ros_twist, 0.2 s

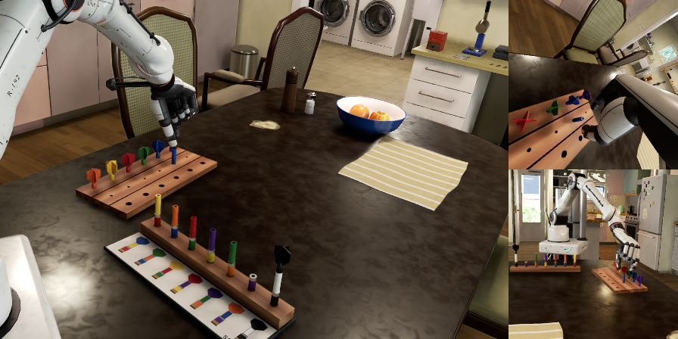R 617 534 99, 23 -13 -97, 50 87 0, 26, tips 21 34 177, 21 100 178, 9 61 105, -14 57 94, -30 56 85. Camera 102 -638 659, 50 74 -45, 85 -51 11

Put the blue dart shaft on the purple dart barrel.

twist: {linear: {x: 0.001, y: 0.000, z: -0.076}, angular: {x: 0.00, y: 0.00, z: 0.00}}
gripper: {position: 0.018}
thumb: {thumb_x: 0.000, thumb_y: 0.013, thumb_z: 0.000}
index: {index_x: 0.001, index_y: -0.011, index_z: 0.000}
middle: {middle_x: 0.000, middle_y: 0.000, middle_z: 0.000}
ring: {ring_x: 0.000, ring_y: 0.000, ring_z: 0.000}
little: {little_x: 0.000, little_y: 0.000, little_z: 0.000}
